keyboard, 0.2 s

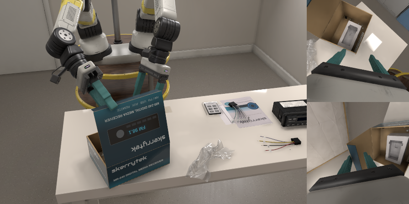R -139 525 779, 60 59 -54, -30 79 53, 44. L -45 617 975, -32 91 -27, -65 0 76, 87. Camera 781, -1 54 84, 100 2 0

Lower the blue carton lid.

R> a15 f20 w26 k3 l2 x1 L> d16 r8 w36 q5 z18
